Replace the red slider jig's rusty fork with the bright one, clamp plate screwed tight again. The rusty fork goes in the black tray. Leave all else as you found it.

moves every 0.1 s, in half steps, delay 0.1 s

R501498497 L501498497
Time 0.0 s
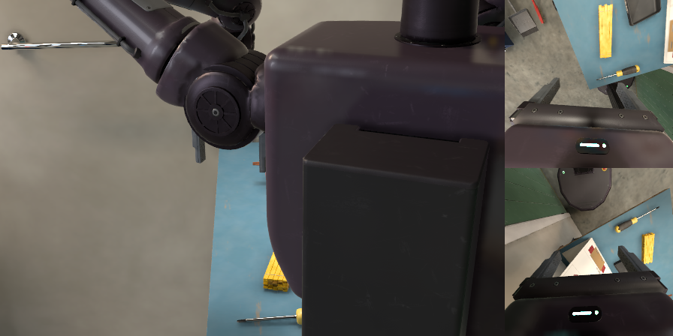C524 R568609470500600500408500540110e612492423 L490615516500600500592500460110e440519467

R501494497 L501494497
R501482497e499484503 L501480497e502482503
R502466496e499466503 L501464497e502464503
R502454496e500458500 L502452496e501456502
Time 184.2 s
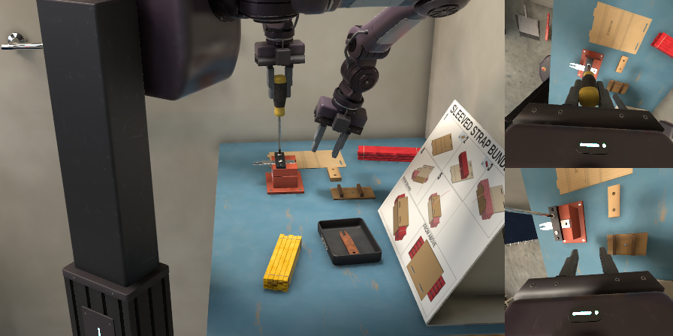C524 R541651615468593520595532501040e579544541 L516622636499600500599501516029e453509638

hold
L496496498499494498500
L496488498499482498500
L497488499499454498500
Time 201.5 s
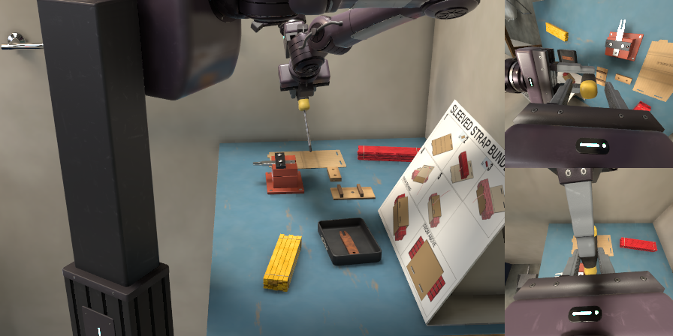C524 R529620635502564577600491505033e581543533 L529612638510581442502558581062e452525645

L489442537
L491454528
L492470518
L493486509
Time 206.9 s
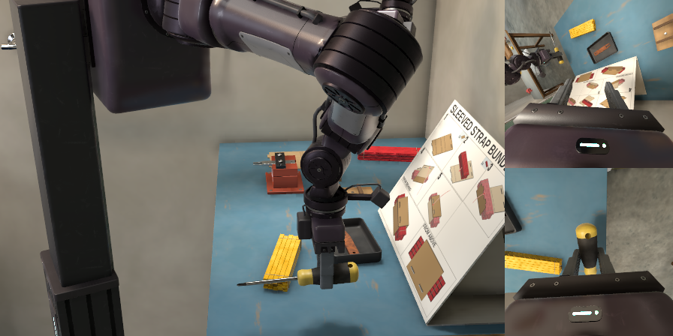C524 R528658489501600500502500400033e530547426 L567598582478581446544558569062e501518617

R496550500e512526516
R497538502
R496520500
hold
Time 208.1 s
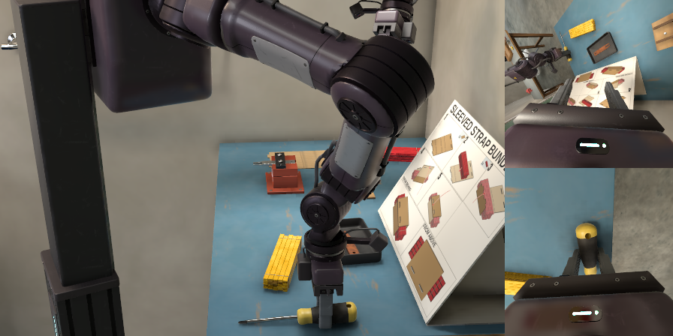C524 R528676488500600500501500400033e535555432 L567598582478581446544558568062e501518617

hold
hold
R497500502500500500530
hold
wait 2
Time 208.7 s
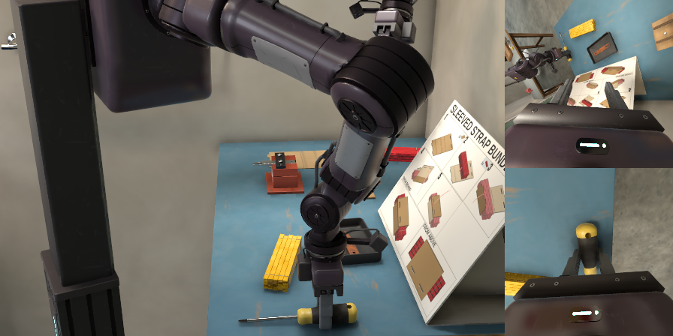C524 R528676489500600500501500400033e535555433 L567598582478581446544558568062e501518617

hold
hold
R497496499
R497482499
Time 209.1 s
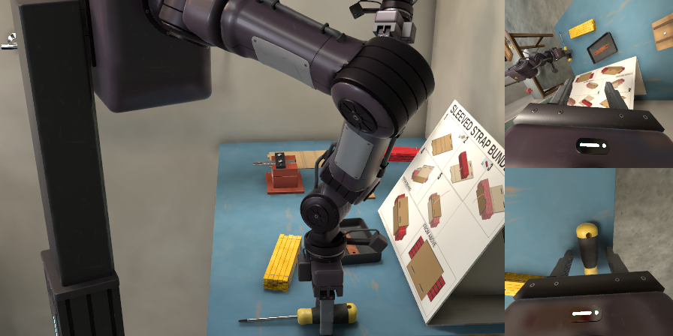C524 R528677489500600500501500400063e535556433 L567598582478581446544558568062e501518617

R498462501
R497444499
R498430501
R498428501
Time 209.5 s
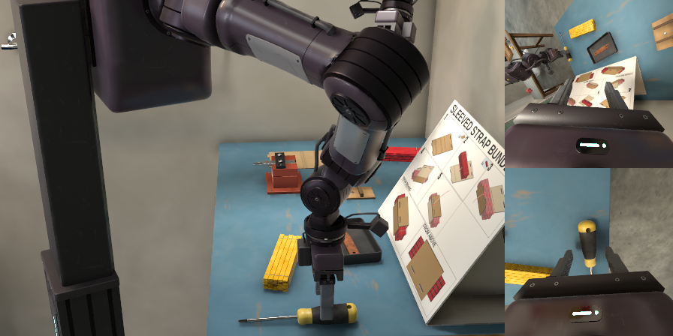C524 R528667488500600500501500400063e533552429 L567598582478581446544558568062e501518617

R496434500
R496448500
R498464501
R498482501
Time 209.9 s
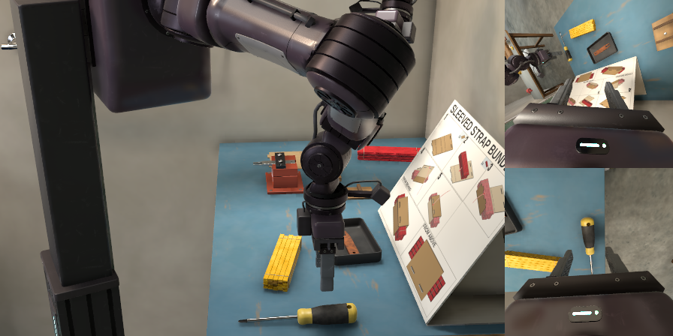C524 R528654489500600500501500400063e528547424 L567598582478581446544558568062e501518617

hold
hold
hold
hold
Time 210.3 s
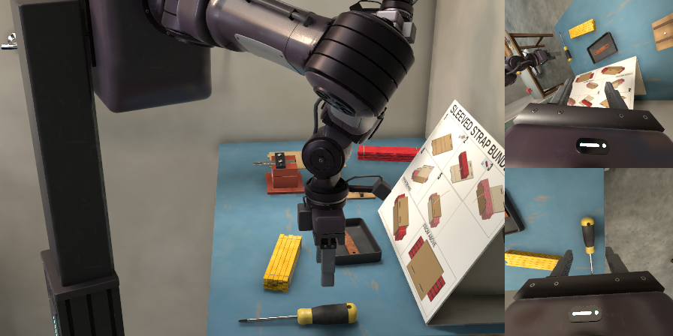C524 R528653489500600500501500400063e527546424 L567598582478581446544558568062e501518617

hold
hold
hold
hold
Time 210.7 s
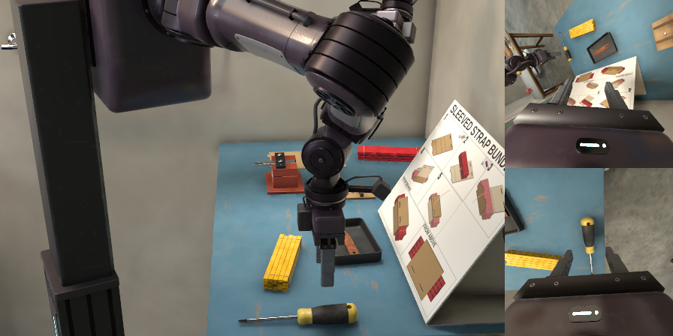C524 R528653489500600500501500400063e527547424 L567598582478581446544558568062e501518617

hold
hold
hold
hold
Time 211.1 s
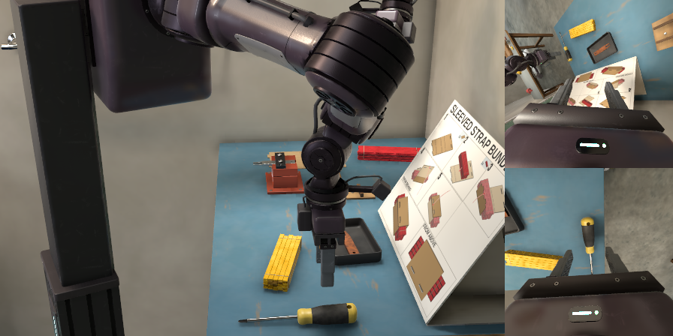C524 R528653489500600500501500400063e527547424 L567598582478581446544558568062e501518617

done
